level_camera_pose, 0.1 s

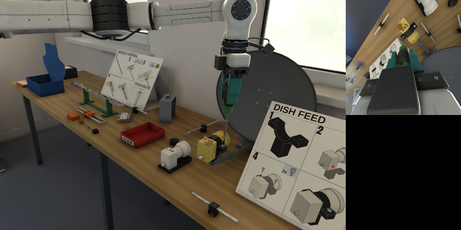R 161 228 667, 1 100 0, -19 0 98, 33. Base. Camera 526, 1 39 92, 100 -2 0
R540557417501600500481500598033 B500500500

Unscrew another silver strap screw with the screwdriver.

R540559417500600500468500595000
